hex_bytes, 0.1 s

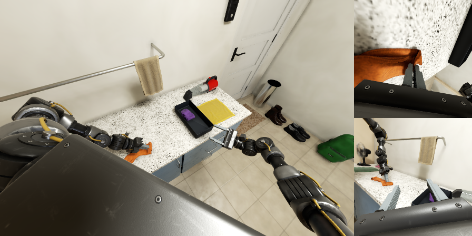R 216 601 363, -90 -9 42, 42 -38 83, 70. L -205 752 336, 60 78 20, 73 -63 25, 4. Base. Head 25 52. Camera 1041, 0 79 62, 100 0 0

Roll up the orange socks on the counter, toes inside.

8008008008008008005E27FC7F181377B7FE7FFF84800800800800800
